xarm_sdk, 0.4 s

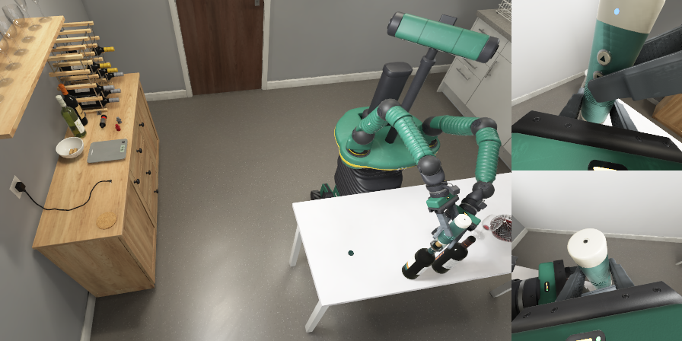R 690 -127 377, 69 31 -66, 41 -91 0, 47. L 702 -140 311, 52 -75 -40, -82 -57 0, 47. Base. Camera 1121 -951 1413, -62 11 -78, 16 99 1
right.set_servo_cartesian([689.7, -126.8, 377.4, -179.9, -49.0, 23.9])
right.set_gripper_position(367)
left.set_servo_cartesian([701.9, -140.5, 310.5, 179.6, -66.4, -54.6])
left.set_gripper_position(363)
base.move(0.0, 0.0, 0.0)

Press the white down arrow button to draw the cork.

right.set_servo_cartesian([691.2, -127.4, 379.8, -179.7, -48.9, 23.8])
right.set_gripper_position(513)
left.set_servo_cartesian([701.5, -139.8, 308.9, 179.8, -66.1, -54.8])
left.set_gripper_position(286)
base.move(0.0, 0.2, 0.0)
